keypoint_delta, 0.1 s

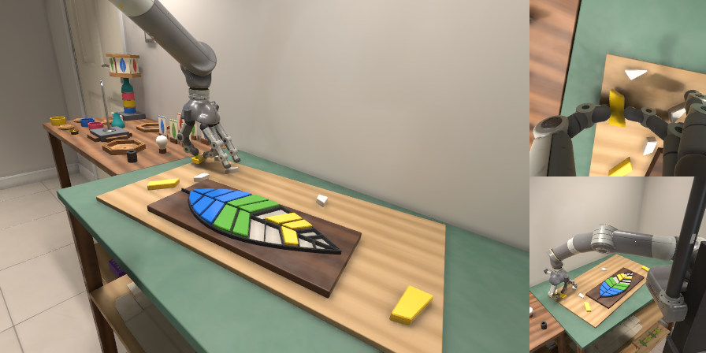R -185 299 838, 0 100 0, 91 0 -41, 19, tips 0 -23 158, 30 113 167, 0 19 160, -30 113 166. Base. Camera 339, 2 39 92, 100 -6 0

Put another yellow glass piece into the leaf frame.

R503480494513499493486499506t500513493i500492505m500481489r500492505 B500500500
